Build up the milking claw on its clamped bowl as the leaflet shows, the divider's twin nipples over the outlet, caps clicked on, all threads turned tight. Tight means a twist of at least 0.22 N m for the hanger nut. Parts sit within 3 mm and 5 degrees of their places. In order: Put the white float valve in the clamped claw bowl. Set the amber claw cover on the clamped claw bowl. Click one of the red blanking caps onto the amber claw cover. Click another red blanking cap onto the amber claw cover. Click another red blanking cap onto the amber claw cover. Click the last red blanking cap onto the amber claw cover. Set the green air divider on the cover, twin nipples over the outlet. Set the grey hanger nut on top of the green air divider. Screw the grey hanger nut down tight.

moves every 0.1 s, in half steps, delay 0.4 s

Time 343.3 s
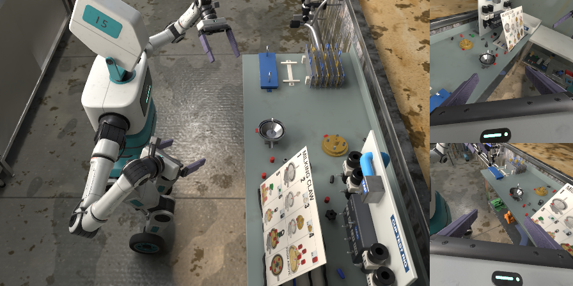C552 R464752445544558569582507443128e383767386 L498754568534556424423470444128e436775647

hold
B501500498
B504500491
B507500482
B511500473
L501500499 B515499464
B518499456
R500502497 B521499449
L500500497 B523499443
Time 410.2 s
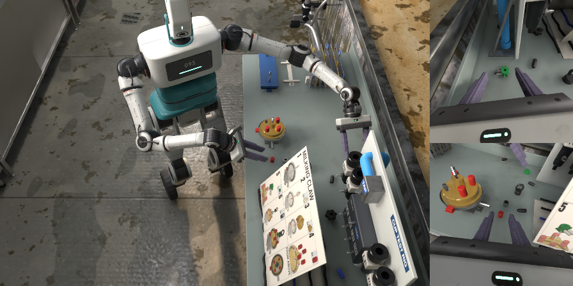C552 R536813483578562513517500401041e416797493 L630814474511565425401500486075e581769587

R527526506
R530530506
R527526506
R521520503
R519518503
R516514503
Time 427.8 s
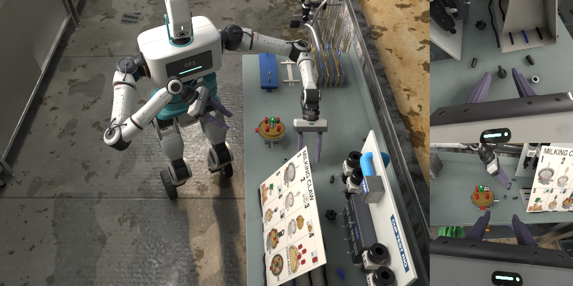C552 R501780501575564484479500402061e392773479 L581819475498577436400500504058e582770594

hold
hold
L500498500500500500461
L500500500
hold
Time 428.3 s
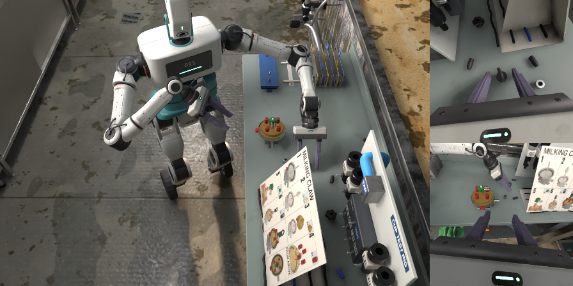C552 R501780501575564484479500402061e392773479 L581824472497577436400500504058e580772590

hold
hold
hold
hold
hold
L501482499
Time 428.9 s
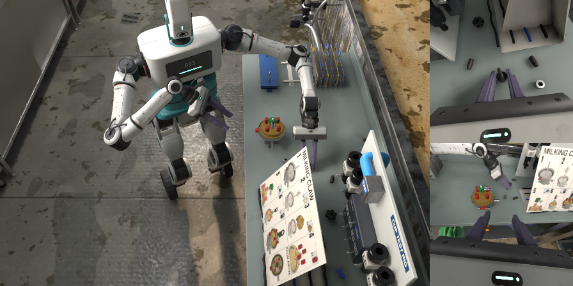C552 R501780501575564484479500402061e392773479 L581824472498577436400500504028e580772590

L500464500
L492450509
L484444521
L471440538500502500500e512466535
L457438553500504500500e511468548
L451438560500504500500e508470551
L449438559501504501500e505474545
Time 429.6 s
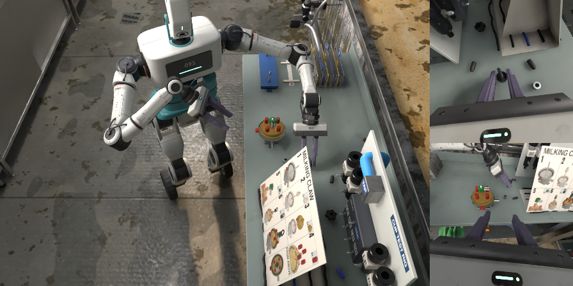C552 R501780501575564484479500402061e392773479 L580817472498577436400500504028e581770591

L448440561501504501500
L449440562501504501500
L449440562501504501500
L448444561501504501500
L449452559500504500500
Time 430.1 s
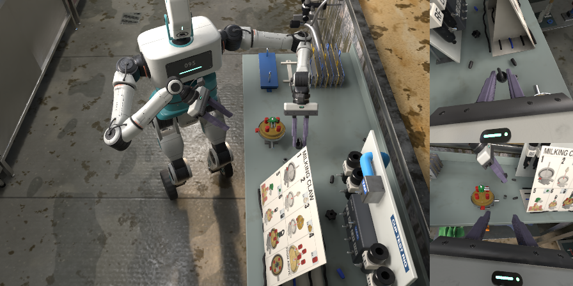C552 R501780501575564484479500402061e392773479 L569800486497576435400501506028e583762603

L452464559500504500500
L453484557501504501500
L457502550501504501500
L472518531
L487526515
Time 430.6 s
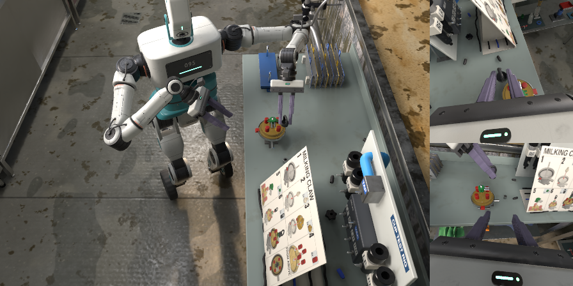C552 R501780501575564484479500402061e392773479 L555785503495576436400501509028e583756614

L496520504
hold
hold
L500500500
hold
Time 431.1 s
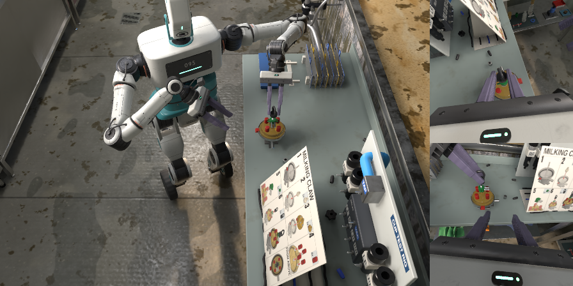C552 R500780501575564484479500402061e392773479 L546785514493577436401501511028e581753623

L501508501
L501514501
L501516501
L501516501500502500500
L500512500500508500500
L500506500500516500500
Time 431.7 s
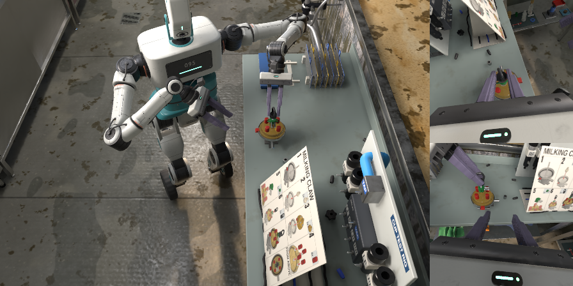C552 R500780501575564484479500402061e392773479 L546788514493577436401501512028e581753624

L500506500501526501500
L499506501500532500500
L499506501501536499500
L499506501501536499500
L499506501501536499500
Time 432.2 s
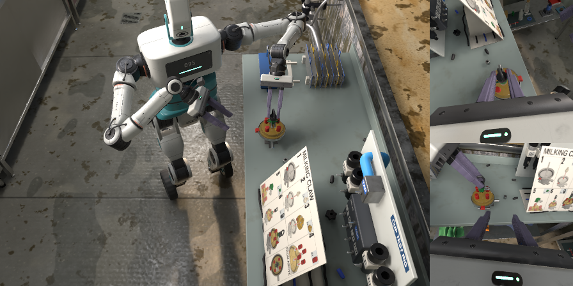C552 R500780501575564484479500402061e392773479 L546790514489576437402501518028e580753626

L499506501501536499500
L499504501501538499500
L499504501501536499500
L499504501500528500500
L499504501500520500524
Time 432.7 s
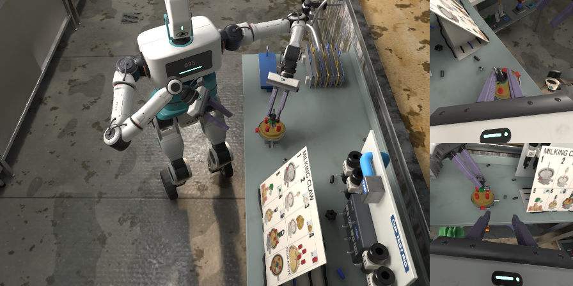C552 R500780501575564484479500402061e392773479 L545791515469576444413500549028e581754625

L499502501501512499500
L500502500
hold
hold
hold
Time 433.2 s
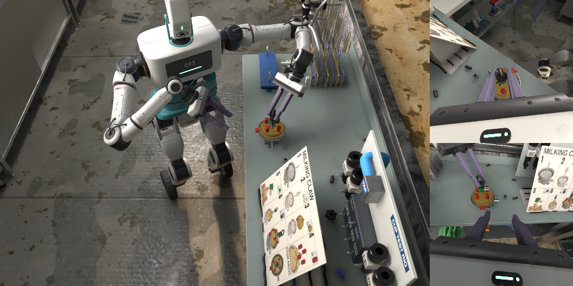C552 R500780501575564484479500402061e392773479 L545791515455576454429500571028e582757618

L501504501509500490500
L501506501519500479500e509496454
Re499494499 L500506500523500475500
L503504503526500472500
L504504504526500472500
L503504503526498472500
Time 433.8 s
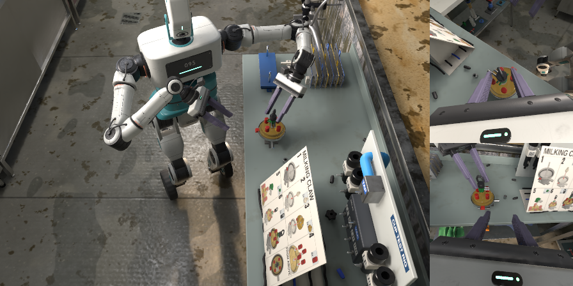C552 R501780501575564484479500402061e392773479 L545791515456580458432500573052e583757615

L503504503526498472500
L503506503527500473500
L503506503526500475500
L501504501522494476500e484470443
L501500501515460487500e490446475
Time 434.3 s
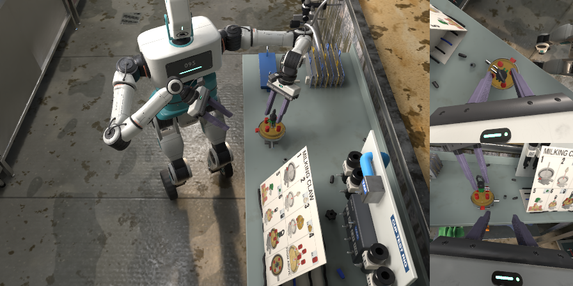C552 R501780501575564484479500402061e392772479 L546792516479595479431501573052e584755596

L501498501506422497500e499456504
L501500501499404501500
L499502501499402501500
L499500499500402500500
L499500499500402500500e500490503
